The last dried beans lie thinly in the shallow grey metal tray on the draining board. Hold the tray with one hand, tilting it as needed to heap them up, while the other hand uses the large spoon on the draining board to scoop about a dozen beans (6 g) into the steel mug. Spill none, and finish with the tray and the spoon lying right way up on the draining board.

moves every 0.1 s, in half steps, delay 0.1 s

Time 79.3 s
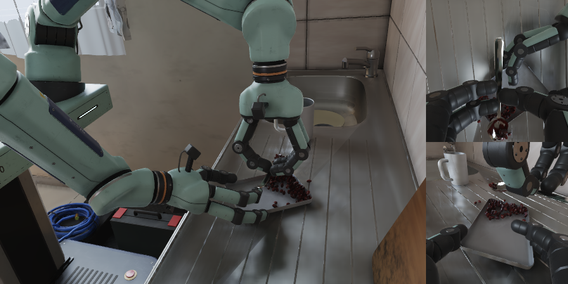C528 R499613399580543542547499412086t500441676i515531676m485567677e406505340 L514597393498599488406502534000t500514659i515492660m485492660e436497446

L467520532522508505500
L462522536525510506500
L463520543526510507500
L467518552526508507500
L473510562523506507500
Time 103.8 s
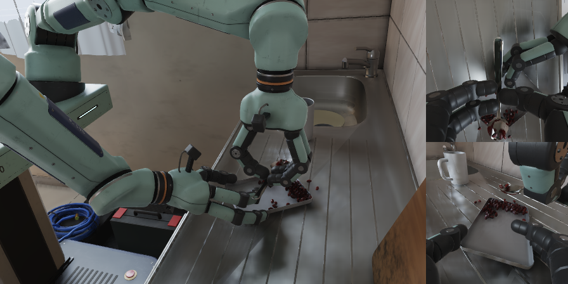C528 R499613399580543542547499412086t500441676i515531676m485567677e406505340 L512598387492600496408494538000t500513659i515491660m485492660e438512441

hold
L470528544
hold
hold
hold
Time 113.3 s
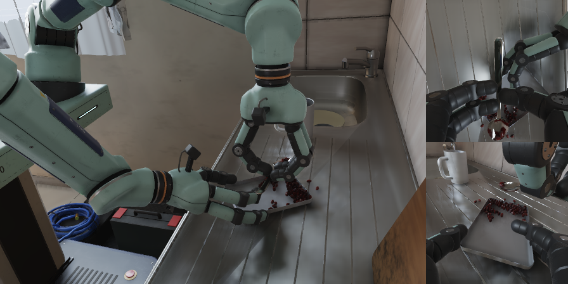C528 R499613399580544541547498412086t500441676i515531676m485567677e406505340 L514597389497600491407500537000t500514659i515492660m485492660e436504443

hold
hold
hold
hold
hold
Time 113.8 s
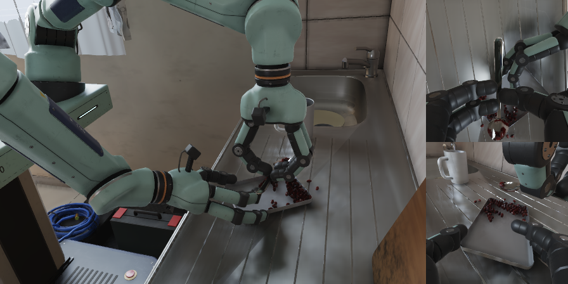C528 R499613399580544541547498412086t500441676i515531676m485567677e406505340 L514597389497600491407500537000t500514659i515492660m485492660e436504443

hold
hold
hold
hold
hold
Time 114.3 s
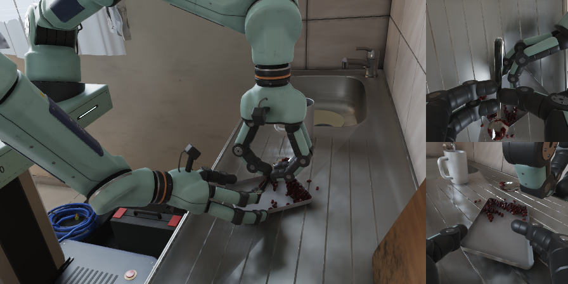C528 R499613399580544541547498412086t500441676i515531676m485567677e406505340 L514597389497600491407500537000t500514659i515492660m485492660e436504443

hold
hold
hold
hold
hold
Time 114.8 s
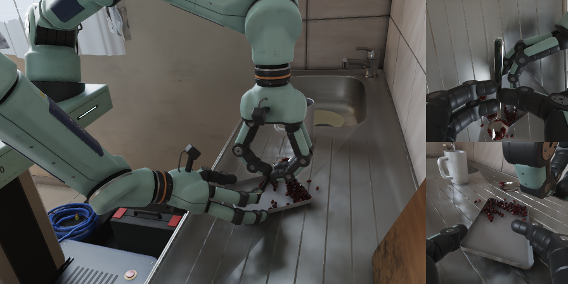C528 R499613399580544541547498412086t500441676i515531676m485567677e406505340 L514597389497600491407500537000t500514659i515492660m485492660e436504443

hold
hold
hold
hold
hold
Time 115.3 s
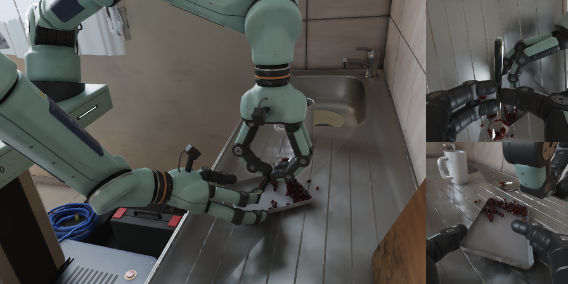C528 R499613399580544541547498412086t500441676i515531676m485567677e406505340 L514597389497600491407500537000t500514659i515492660m485492660e436504443

hold
hold
hold
hold
hold
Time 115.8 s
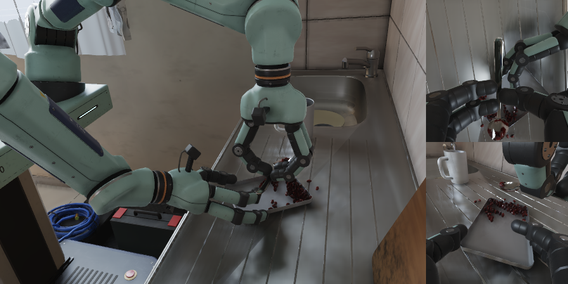C528 R499613399580544541547498412086t500441676i515531676m485567677e406505340 L514597389497600491407500537000t500514659i515492660m485492660e436504443

hold
hold
hold
hold
hold
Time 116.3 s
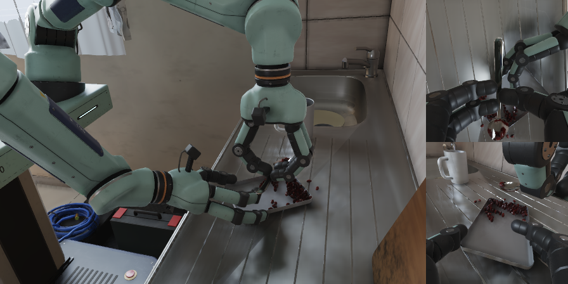C528 R499613399580544541547498412086t500441676i515531676m485567677e406505340 L514597389497600491407500537000t500514659i515492660m485492660e436504443

hold
L476524538507498505500
L475520544510500506500
L473514549513504505500
L470512557520506504500
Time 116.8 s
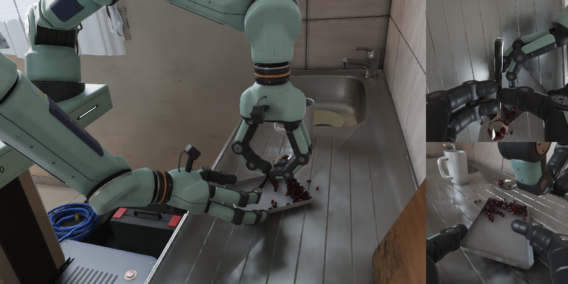C528 R499613399580544541547498412086t500441676i515531676m485567677e406505340 L513596391497600494408500539000t500514659i515492660m485492660e435503442

L470506566522508505500
L472500574522508505500
L479496584520508504500e524544504
L484492586517508503500
L489492588515508504500
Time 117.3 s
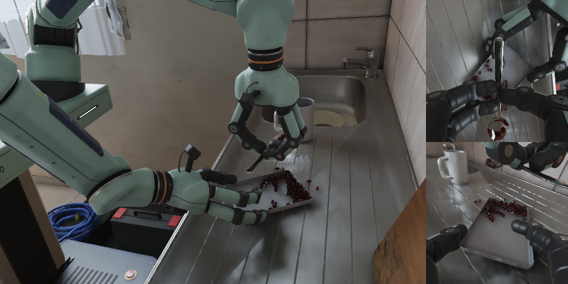C528 R499613399580544541547498412086t500441676i515531676m485567677e406505340 L513590402499600507413496549000t500514659i515492660m485492660e430497441

L496488589511506504500
R497500504500498500500 L501492589509502505500
R497500504497498499500 L505494584506500504500
R496498506493500499500 L510498580504500503500
R496494506489500496500 L514498575
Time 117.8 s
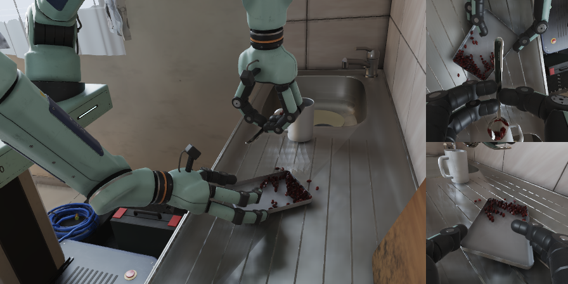C528 R499613399580544541548496412086t500441676i515531676m485567677e406504340 L516585419499599511415493552000t500514659i515492660m485492660e431489446

R497492508485498496500 L517498572499498503500
R496494506483498497500 L519500566499496503500
R496492506481498498500e521496530 L520502564495494504500
R495492507480500496500e521498530 L523504560492490506500
R496492506480500496500 L525502557490486507500
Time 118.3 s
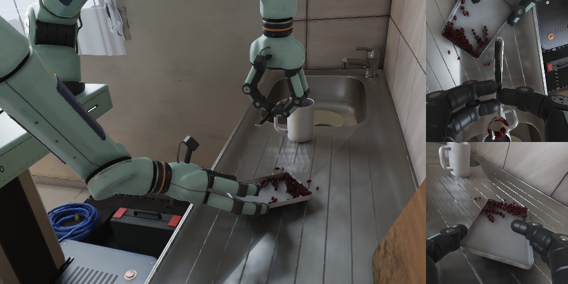C528 R499611400581548534548480415086t500441676i515531676m485567677e409497349 L523585437495600507413492549000t500514659i515492660m485492660e439486458

R496494506480498496500 L524506553489482510500
R496494506482498495500 L523508551486482511500
R496494506485500496500 L518510551484482512500
R498496505488500499500 L510510548484480512500
R497496504493500499500 L503512543482480513500
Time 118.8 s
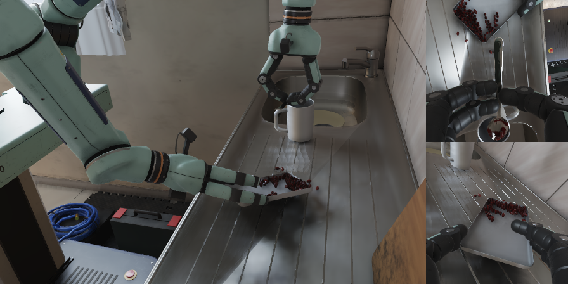C528 R499609400582550529548468419086t500441676i515531676m485567677e411492356 L532584446488599493408491538000t500514659i515492660m485492660e448490469

L494512534478482513500
L490512529474482515500
R497502504499500498500 L488508526471482514500
L485510525471480514500
L483512524471480514500
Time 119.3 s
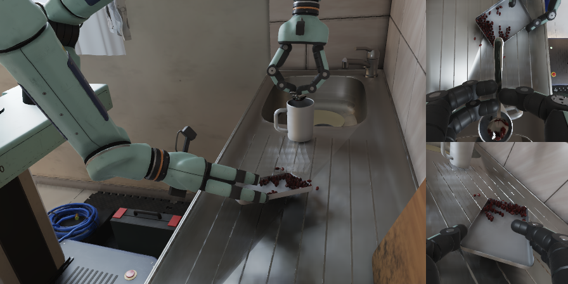C528 R499609400582550527548466419086t500441676i515531676m485567677e412491358 L538581450484592465403492524000t500514659i515492660m485492660e456493486

L485512523469482515500
L486510522469484515500
L488510521471484514500
L486508522470486512500e539590539
L483508524467486509500
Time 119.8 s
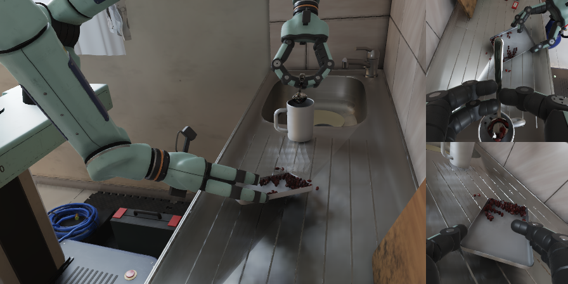C528 R499609400582550527548466419086t500441676i515531676m485567677e412491358 L541578453484580442401491515000t500514659i515492660m485492660e459495497

R495500503 L485510528466488508500
L485510529466490508500
L488508530466492508500
L490504529465492506500
L490504529465492506500
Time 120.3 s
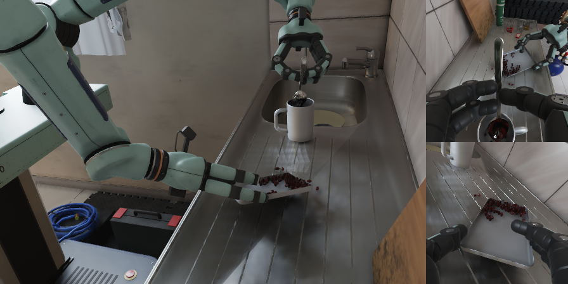C528 R499609400582550527548466419086t500441676i515531676m485567677e412491358 L542575458488558419401492509000t500514659i515492660m485492660e462498510

L489506528465492506500
L488506526467492505500
L489506523469494504500
L491504518475494503500
L491504513482496504500
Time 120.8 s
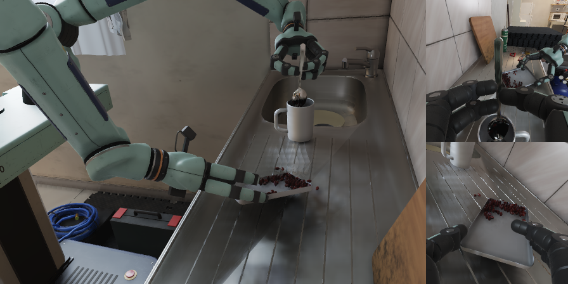C528 R499609400582550527548466419086t500441676i515531676m485567677e412491358 L543574465493532405400493505000t500514659i515492660m485492660e464506523

L488504508488498503500
hold
hold
hold
hold
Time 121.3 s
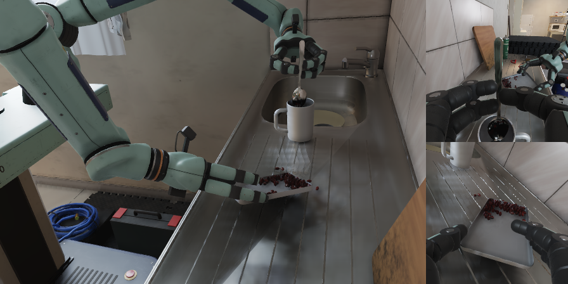C528 R499609400582550527548466419086t500441676i515531676m485567677e412491358 L543573466494525403400493505000t500514659i515492660m485492660e464510527

hold
hold
hold
hold
L491506500
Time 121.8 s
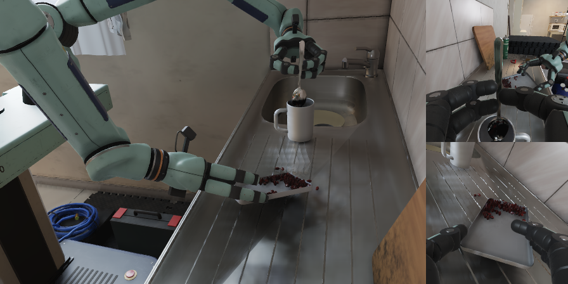C528 R499609400582550527548466419086t500441676i515531676m485567677e412491358 L543573466494525403400493505000t500514659i515492660m485492660e464510527

hold
hold
hold
hold
hold
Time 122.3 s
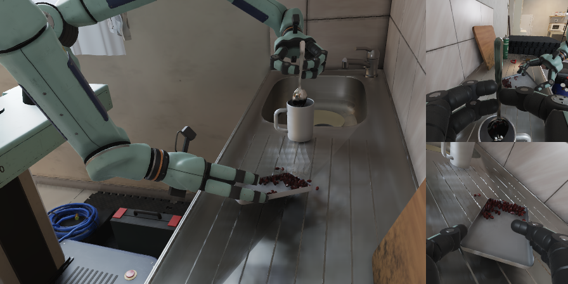C528 R499609400582550527548466419086t500441676i515531676m485567677e412491358 L544573466494525403400493505000t500514659i515492660m485492660e464510527

hold
hold
hold
hold
hold
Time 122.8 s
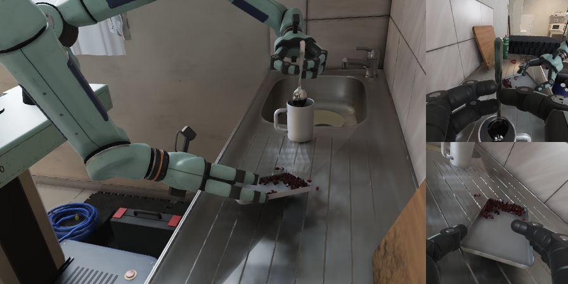C528 R499609400582550527548466419086t500441676i515531676m485567677e412491358 L544573466494525403400493505000t500514659i515492660m485492660e464510527

hold
hold
hold
hold
hold
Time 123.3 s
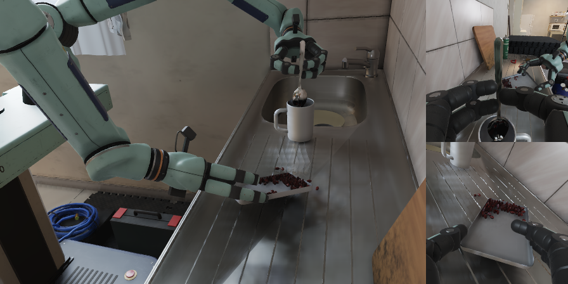C528 R499609400582550527548466419086t500441676i515531676m485567677e412491358 L544573466494525403400493505000t500514659i515492660m485492660e464510527

hold
hold
hold
hold
hold
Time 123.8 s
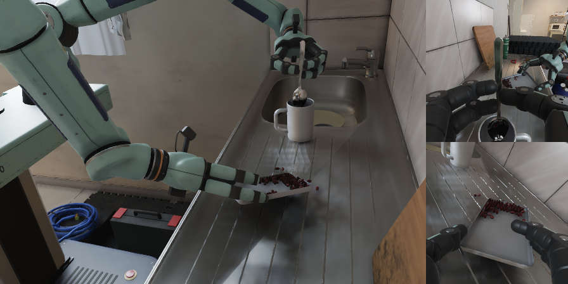C528 R499609400582550527548466419086t500441676i515531676m485567677e412491358 L544573466494525403400493505000t500514659i515492660m485492660e464510527

hold
hold
hold
hold
hold
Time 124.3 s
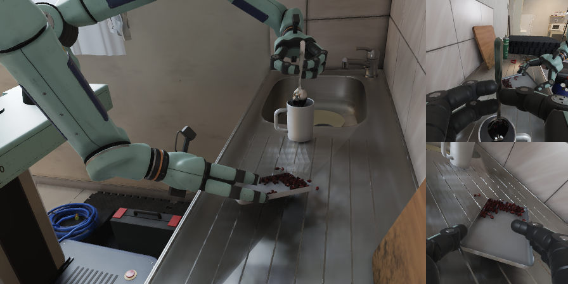C528 R499609400582550527548466419086t500441676i515531676m485567677e412491358 L544573466494525403400493505000t500514659i515492660m485492660e464510527

hold
hold
hold
hold
hold
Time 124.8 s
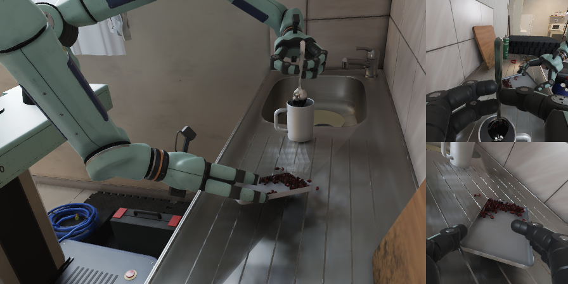C528 R499609400582550527548466419086t500441676i515531676m485567677e412491358 L544573466494525403400493505000t500514659i515492660m485492660e464510527

hold
hold
hold
hold
hold
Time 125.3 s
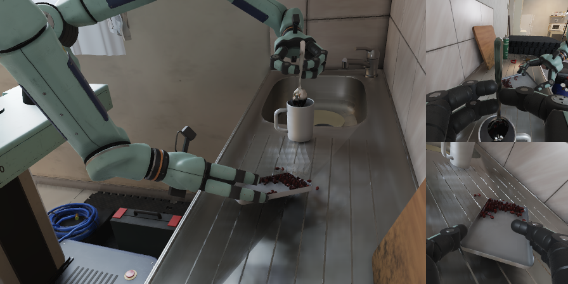C528 R499609400582550527548466419086t500441676i515531676m485567677e412491358 L544573466494525403400493505000t500514659i515492660m485492660e464510527

hold
hold
hold
hold
hold
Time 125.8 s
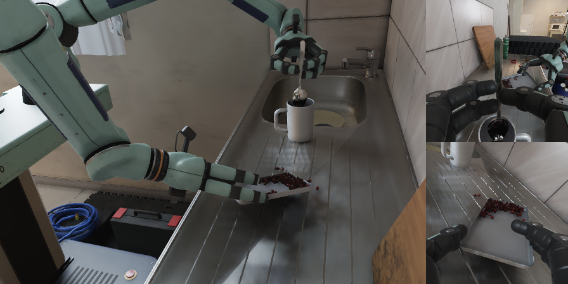C528 R499609400582550527548466419086t500441676i515531676m485567677e412491358 L544573466494525403400493505000t500514659i515492660m485492660e464510527

hold
hold
hold
hold
hold
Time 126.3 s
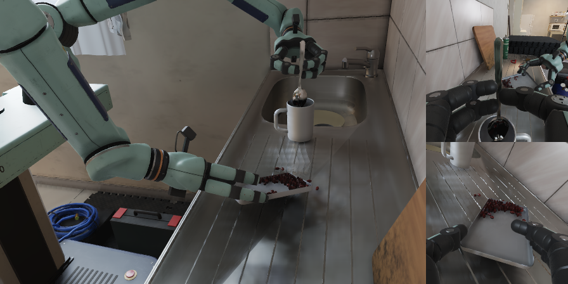C528 R499609400582550527548466419086t500441676i515531676m485567677e412491358 L544573466494525403400493505000t500514659i515492660m485492660e464510527

hold
hold
hold
hold
hold
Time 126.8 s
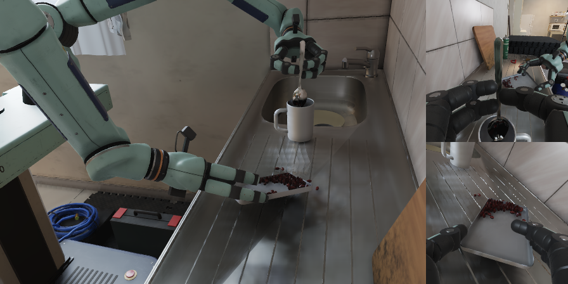C528 R499609400582550527548466419086t500441676i515531676m485567677e412491358 L544573466494525403400493505000t500514659i515492660m485492660e464510527

hold
hold
hold
hold
hold
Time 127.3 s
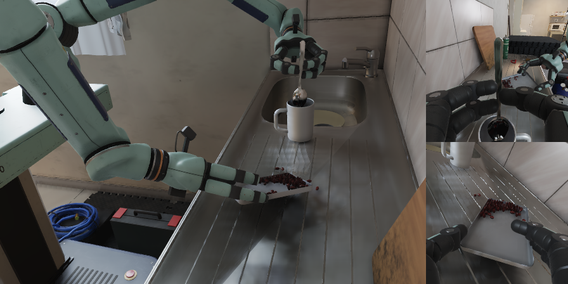C528 R499609400582550527548466419086t500441676i515531676m485567677e412491358 L544573466494525403400493505000t500514659i515492660m485492660e464510527

hold
hold
hold
hold
hold
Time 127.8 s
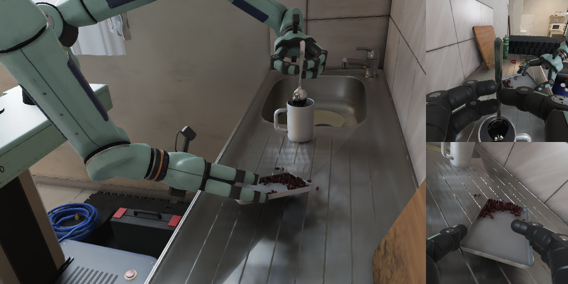C528 R499609400582550527548466419086t500441676i515531676m485567677e412491358 L544573466494525403400493505000t500514659i515492660m485492660e464510527

hold
L490504498502498504500
L490498494506498504500
L489492487512498503500
L491486482518500500500
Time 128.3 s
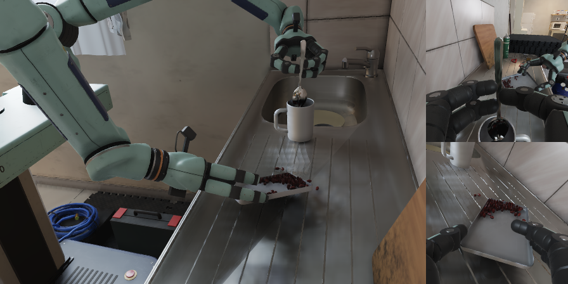C528 R499609400582550527548466419086t500441676i515531676m485567677e412491358 L543572464494529405400492503000t500514659i515492660m485492660e463506525

L492480470526500498500
L489478459530498499500
L487474446532496498500e501488420
L483476437533498495500
L479480426532500493500
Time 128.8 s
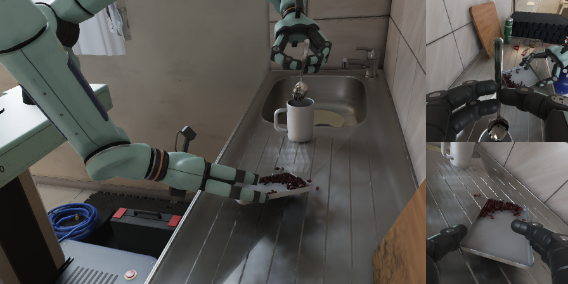C528 R499609400582550527548466419086t500441676i515531676m485567677e412491358 L542566452496553415400493501000t500514659i515492660m485492660e458489511

L478486419530498492500
L476494414528498493500
L470502412523498493500
L469510413520498495500
R496502502503498501500 L469516413515498495500e505542411
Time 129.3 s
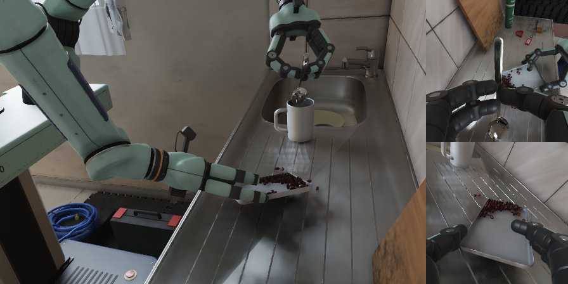C528 R499609400582550527548466419086t500441676i515531676m485567677e412491358 L536566430500571429400499499000t500514659i515492660m485492660e449478492

R498504501507500501500 L466522412512498497500
R497506499512500501500 L465526410512496497500t500498499
R498506501514500502500 L464528413510496497500
R498506501517500503500 L464528413509498496500
R496508500519500502500 L468530416509496496500
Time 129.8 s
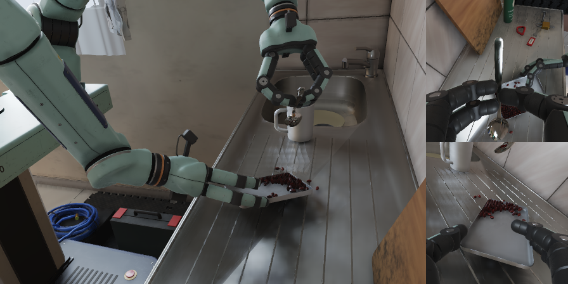C528 R499610400581549532548474416086t500441676i515531676m485567677e411494354 L529573408503577436400501497000t500514659i515492660m485492660e444477478

R496510500519500502500 L470528419507496496500
R496510500520500504500e495556458 L472530429507496496500e511576426
R498508501520500504500e493556459 L477534440505496496500e514578433
R497506499517500503500e497554466 L485538452e523582447
R496506502514500502500 L491540462500496496500
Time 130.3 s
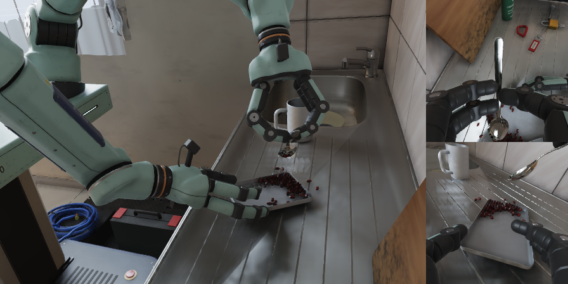C528 R499613399580545540548492413086t500441676i515531676m485567677e407502343 L522582387506581441400504494000t500514659i515492660m485492660e438483461

R497506504511500499500 L493542472
R495504504508500498500 L494540474499496498500
R495500504504500500500 L497534479499496498500
L495528485
L496518491498498496500
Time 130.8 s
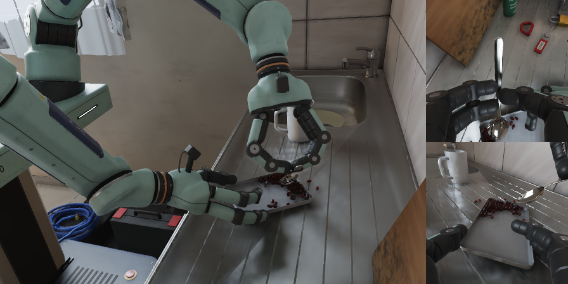C528 R499613399580543542547497412086t500441676i515531676m485567677e406505340 L522592380509581442400505492000t500514659i515492660m485492660e439489455

L497512495
L498506501499498498500
hold
L497498504
hold
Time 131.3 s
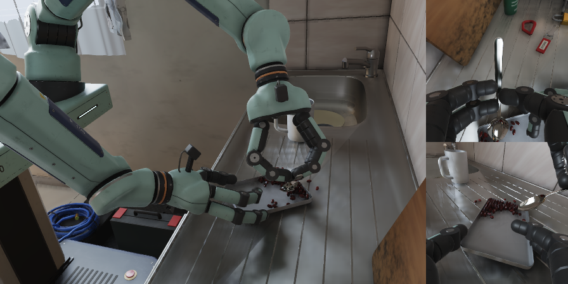C528 R499613399580543542548497412086t500441676i515531676m485567677e406505340 L522594379510581442401506491000t500514659i515492660m485492660e439490455

hold
hold
hold
hold
R497500504503500501500
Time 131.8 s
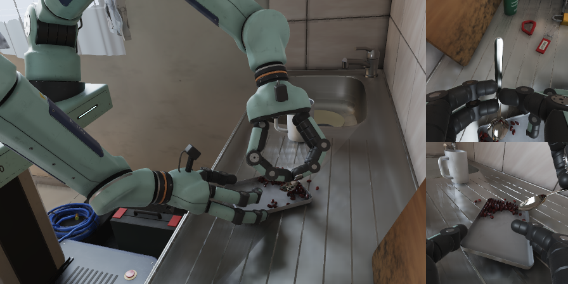C528 R499613399580543542548497412086t500441676i515531676m485567677e406505340 L521594379510581442401506491000t500514659i515492660m485492660e439490455

hold
hold
hold
R495500504
hold
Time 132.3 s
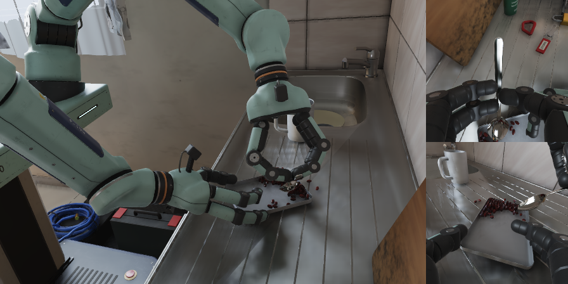C528 R499613399580544542547498412086t500441676i515531676m485567677e406505340 L522594379510581442401506491000t500514659i515492660m485492660e439490455

hold
hold
hold
hold
hold
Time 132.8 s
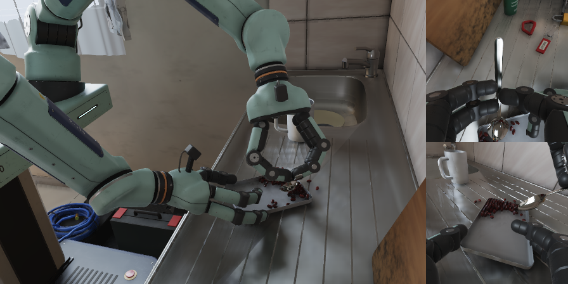C528 R499613399580544542547498412086t500441676i515531676m485567677e406505340 L521594379510581442401506491000t500514659i515492660m485492660e439490455

hold
hold
hold
hold
hold
